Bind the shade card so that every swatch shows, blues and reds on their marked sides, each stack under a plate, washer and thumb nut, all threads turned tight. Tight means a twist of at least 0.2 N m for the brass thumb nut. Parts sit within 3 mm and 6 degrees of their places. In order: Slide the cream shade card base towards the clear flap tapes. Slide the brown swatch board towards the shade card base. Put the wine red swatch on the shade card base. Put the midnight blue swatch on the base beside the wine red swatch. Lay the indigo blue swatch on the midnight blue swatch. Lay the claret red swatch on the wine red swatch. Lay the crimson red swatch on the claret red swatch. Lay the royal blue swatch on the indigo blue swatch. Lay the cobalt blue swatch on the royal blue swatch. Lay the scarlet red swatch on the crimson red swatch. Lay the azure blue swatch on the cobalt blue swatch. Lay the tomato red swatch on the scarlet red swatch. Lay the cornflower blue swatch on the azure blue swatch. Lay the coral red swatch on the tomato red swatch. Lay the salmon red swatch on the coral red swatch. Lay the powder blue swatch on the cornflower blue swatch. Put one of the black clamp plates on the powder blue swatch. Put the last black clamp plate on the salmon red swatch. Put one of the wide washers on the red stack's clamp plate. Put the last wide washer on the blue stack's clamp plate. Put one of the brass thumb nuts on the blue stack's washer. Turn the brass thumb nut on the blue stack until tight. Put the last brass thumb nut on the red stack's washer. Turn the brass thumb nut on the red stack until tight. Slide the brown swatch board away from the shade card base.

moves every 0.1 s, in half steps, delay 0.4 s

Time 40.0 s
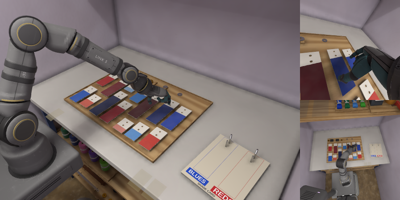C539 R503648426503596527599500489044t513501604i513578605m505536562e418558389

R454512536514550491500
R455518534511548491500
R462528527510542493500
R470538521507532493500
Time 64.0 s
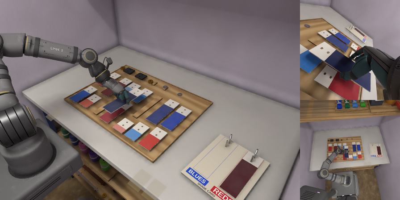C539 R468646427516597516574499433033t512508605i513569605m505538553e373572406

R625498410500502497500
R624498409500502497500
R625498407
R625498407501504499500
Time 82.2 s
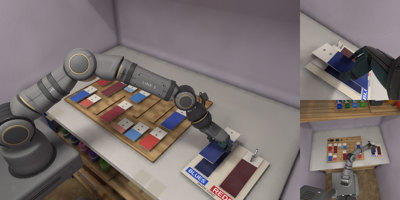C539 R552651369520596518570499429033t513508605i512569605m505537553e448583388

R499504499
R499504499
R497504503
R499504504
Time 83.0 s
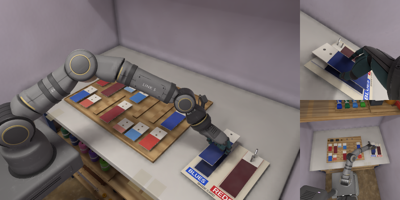C539 R552653369520596518570499429033t513508605i512569605m505537553e449584388

hold
R500502500
hold
hold
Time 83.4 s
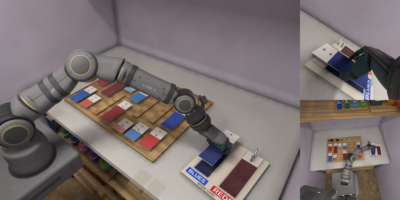C539 R552654369520596518570499429033t513508605i512569605m505537553e449584389

hold
R500502500
R500508500
R500516500
R499524501
R499532501501500499500
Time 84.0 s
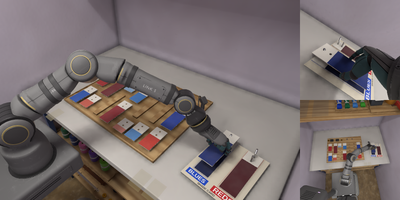C539 R552654369520596518570499429033t513508605i512569605m505537553e449584388

R499536501
R500532500503500497500
R499526499503500497500
R499516499
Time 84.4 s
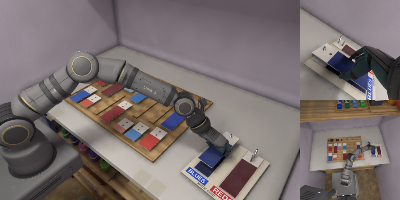C539 R552657369520596518570499429033t513508605i512569605m505537553e449585389

hold
hold
hold
hold
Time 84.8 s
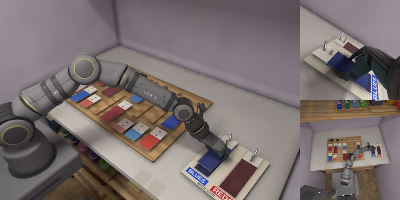C539 R552662369521596519570499429033t513508605i512569605m505537553e450587389

Rt501508500i501492500
Rt500500501i500499500
Rt500499500i500501500
Rt500498500i500501500
Rt500498500i500502500
Rt500497500i500502500
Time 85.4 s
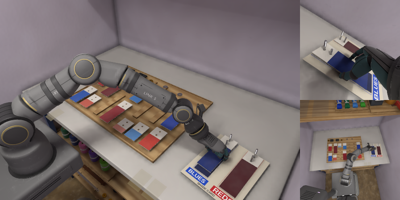C539 R552662369521596520570499429033t513508605i512569605m505537553e450587389

R501502501t499493500i500507500m500500503
Rt499492499i500506500m500500505
Rt499492499i500504500m500500507
R500502500t499494499
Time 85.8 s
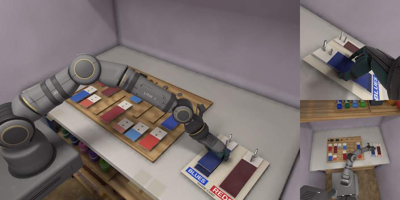C539 R552662369521596520570499429035t513506605i512572606m505537553e450587388

R499490501m500500504
R497470503
R487444513501500499500t499500500m500500502
R472424528t500504500
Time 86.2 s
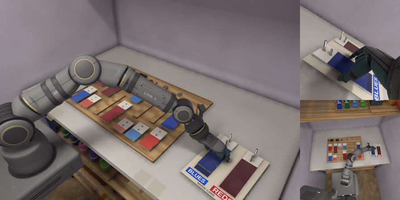C539 R552662369521596520570499429044t513500605i512578606m505537558e451587388

R449424551503498497500
R430438574
R411462592503498497500
R403480601503498497500
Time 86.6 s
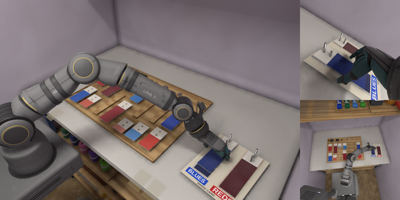C539 R552659370522596520570499429048t512496604i512578606m505537562e449585389

R397492604503498497500
R396498605503498497500
R396500605
R396500605504498499500
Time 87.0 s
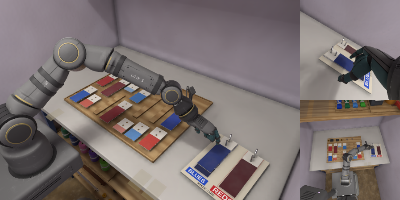C539 R542649379523595521571498430044t512500604i512578606m505537562e439576395

R397500607
R397500607504498499500
R396500608503498497500
R396500608503496497500
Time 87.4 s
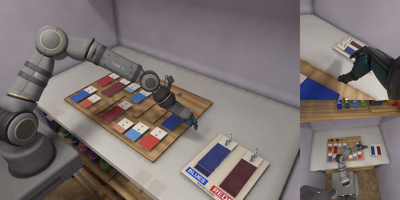C539 R526648396525594523572498430044t512501604i512578606m505537562e423571404

R396500605
R397500607504496499500
R397502607
R397500607504498499500
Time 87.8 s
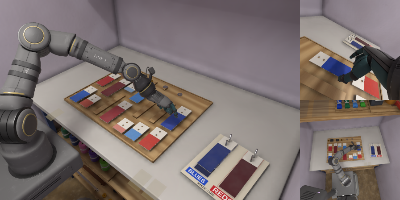C539 R510647413526593525572499431044t512501604i512578606m505537562e406572411

R397500607503498497500
R396500605503498497500
R396500605503498497500
R399500605504498499500
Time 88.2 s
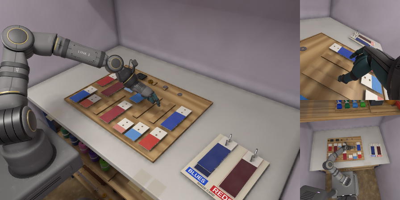C539 R494647429526593527573499432044t512501604i512578606m505537562e390575414

R399502605504498499500
R399504605504496499500
R400510604503496497500
R404518599e466550506
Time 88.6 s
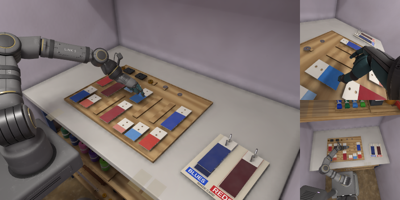C539 R477647446528592529574499433044t512501604i512578606m505537562e377581414

R417530584503498497500
R439542561
R463544537
R483536517
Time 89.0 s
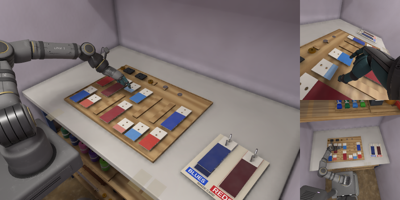C539 R461648463529591531575499434044t512501604i512578606m505537562e369586414

R496524507
hold
hold
hold
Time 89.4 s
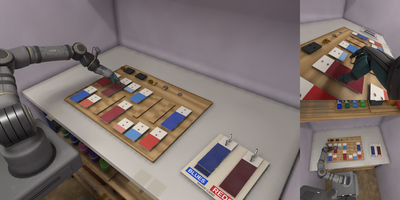C539 R450653474530590532575498434044t512501604i512578606m505537562e366594415

hold
hold
hold
hold
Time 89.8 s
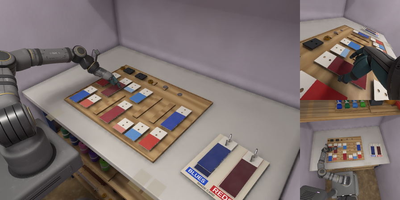C539 R449657475530590532576499435044t512501604i512578606m505537562e366596416

R504498499
hold
hold
hold
R501500499
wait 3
R501508499
R501518499
R501526499
R503526500
R503522500
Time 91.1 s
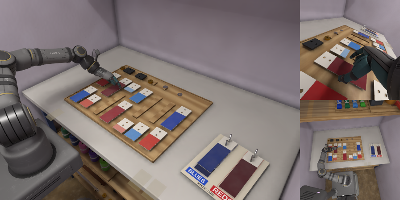C539 R449656475530590532576499435044t512501604i512578606m505537562e366596416

R503518500
hold
hold
hold
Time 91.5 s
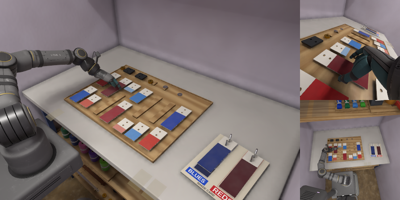C539 R449660475530590532576499434044t512501604i512578606m505537562e366597417

R501500499
hold
hold
Rt500506501i500496500
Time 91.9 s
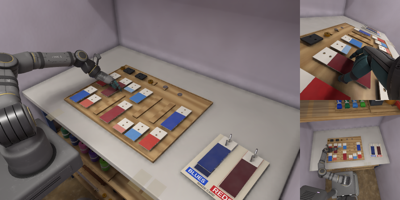C539 R449662475530590532576499435044t512501604i512578606m505537562e367598417

Ri500490500
Rt500505500
Ri500497500
Rt500498500
Rt501504500i501496499m500500499
Rt501511500i502488499m500500497
Rt501515499i502484498
